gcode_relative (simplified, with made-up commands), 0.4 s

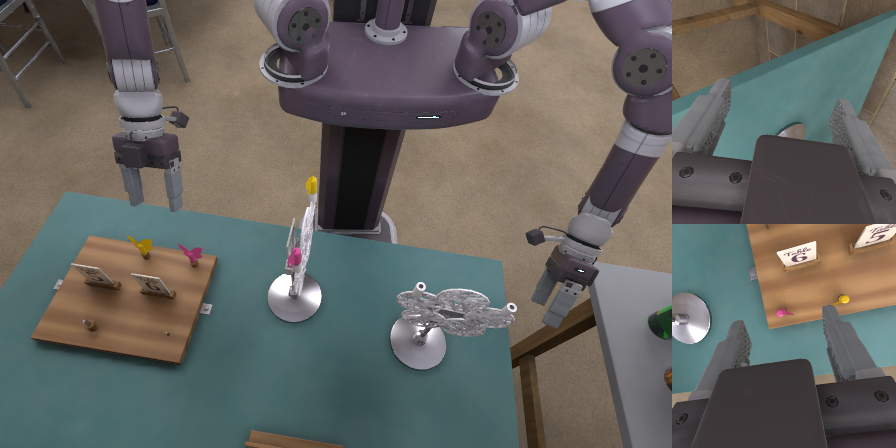R 291 -437 223, 49 -1 -87, -20 -97 -10, 68. L 451 324 97, 59 -27 -76, 69 -32 65, 92. Base. Camera 725 -154 829, -54 7 -84, 2 100 6

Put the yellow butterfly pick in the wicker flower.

T1 G91 G1 X-24.0 Y-56.9 Z-74.6 A-3.9 B-5.7 C0.4 S67.6
T2 G91 G1 X-0.4 Y-0.5 Z0.4
